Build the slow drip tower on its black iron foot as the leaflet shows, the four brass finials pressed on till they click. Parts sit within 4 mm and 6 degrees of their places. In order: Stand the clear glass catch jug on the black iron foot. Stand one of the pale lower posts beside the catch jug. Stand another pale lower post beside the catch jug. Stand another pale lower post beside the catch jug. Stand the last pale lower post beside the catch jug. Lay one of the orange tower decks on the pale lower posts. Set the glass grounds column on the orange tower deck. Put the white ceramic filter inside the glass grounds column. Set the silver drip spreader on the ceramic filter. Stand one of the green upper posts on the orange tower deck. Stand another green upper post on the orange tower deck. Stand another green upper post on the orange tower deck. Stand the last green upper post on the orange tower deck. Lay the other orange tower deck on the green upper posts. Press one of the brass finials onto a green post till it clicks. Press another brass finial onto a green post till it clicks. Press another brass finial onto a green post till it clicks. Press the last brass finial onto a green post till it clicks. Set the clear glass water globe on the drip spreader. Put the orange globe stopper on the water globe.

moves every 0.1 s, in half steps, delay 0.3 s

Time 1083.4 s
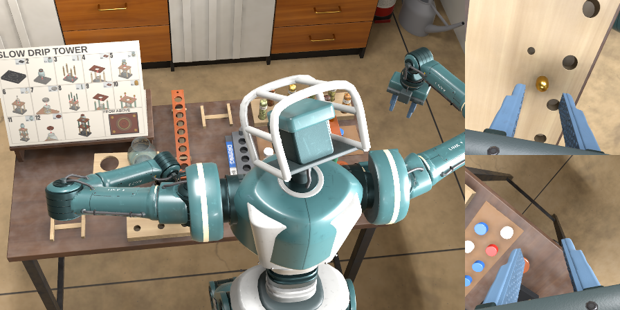C554 R638877563500600500588500452044e671815497 L466912497500600500518500402040e412830453

L500534500
L500536503
L500532503
L500526500e502504514
L500514500
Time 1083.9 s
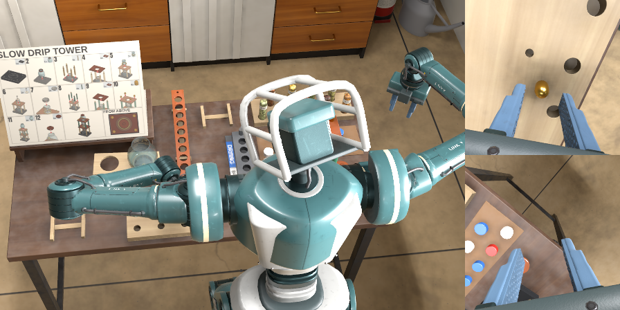C554 R638877563500600500588500452044e671815497 L466918497500600500518500402040e412832454

L500504500
hold
hold
L500498500499500502460
hold
